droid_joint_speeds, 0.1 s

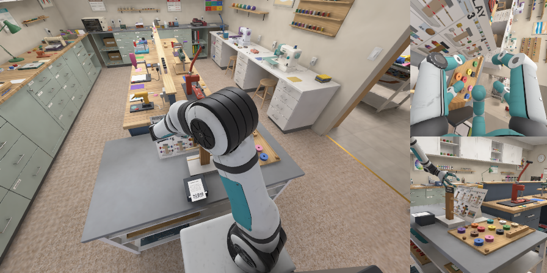R joints -28 21 112 102 -58 3, 646 71 304, 62 -62 -49, -42 -78 47, 60, tips 0 -53 147, 50 -17 147, 24 33 147, 12 -17 95, -38 -13 147. Torso joints 675. Base. Camera 20 166 843, 67 -20 -71, -28 -96 0

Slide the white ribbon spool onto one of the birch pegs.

[0.51, 0.02, 0.00, -0.43, 0.50, 0.68, 0.62, 0.000, 0.000, 0.000, 0.000, 0.000, 0.000, 0.000, 0.000, 0.000, 0.000, 0.000, 0.000, 0.000, 0.000, 0.000, 0.000, 0.000, 0.000, 0.00]
